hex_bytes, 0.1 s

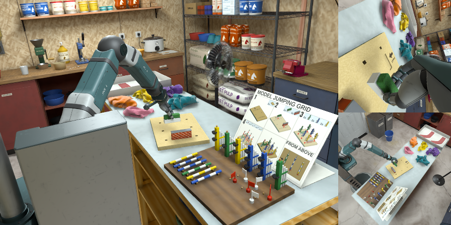R -30 551 1334, 46 89 6, -14 0 99, 21, tips 15 27 124, 21 61 126, 5 64 125. Base. Camera 684, -3 37 93, 100 7 0

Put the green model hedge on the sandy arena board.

800800800800800800EFC8008008008008008008008008009518007FD
